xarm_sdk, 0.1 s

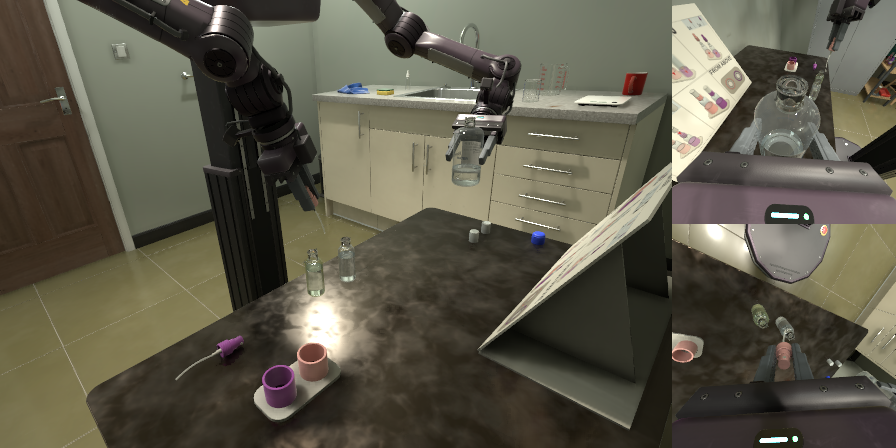R 310 -206 193, 12 34 -93, -32 90 29, 21. L 472 153 196, 0 -88 -47, -100 1 -1, 63. Base. Camera 727 -697 436, -54 73 -42, 82 57 -6
right.set_servo_cartesian([310.2, -206.4, 192.9, 162.8, 12.7, -164.1])
right.set_gripper_position(166)
left.set_servo_cartesian([471.5, 152.9, 196.4, -179.1, -61.9, -91.2])
left.set_gripper_position(489)
base.move(0.0, 0.0, 0.0)

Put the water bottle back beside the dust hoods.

right.set_servo_cartesian([327.2, -171.9, 190.1, 172.7, 5.3, -162.3])
right.set_gripper_position(96)
left.set_servo_cartesian([471.8, 153.3, 196.4, -179.1, -61.9, -91.2])
left.set_gripper_position(413)
